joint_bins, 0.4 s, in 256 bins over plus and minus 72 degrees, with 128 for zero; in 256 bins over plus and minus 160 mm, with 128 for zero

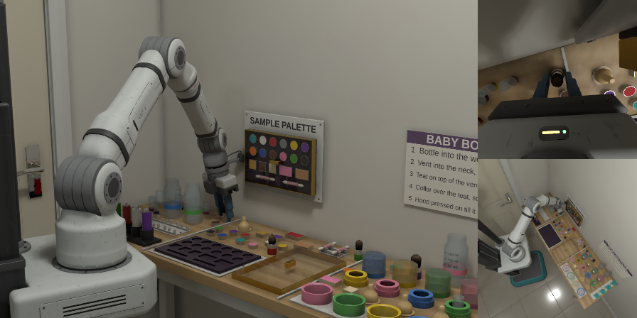R joints -38 48 90 -11 32 40, 580 369 28, 20 2 -98, 12 -99 0, 32. Torso joints 527. Base. Camera -371 -1378 613, 48 85 -21, 87 -50 0

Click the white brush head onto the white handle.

128 129 128 128 128 128 37 128 128 128 128
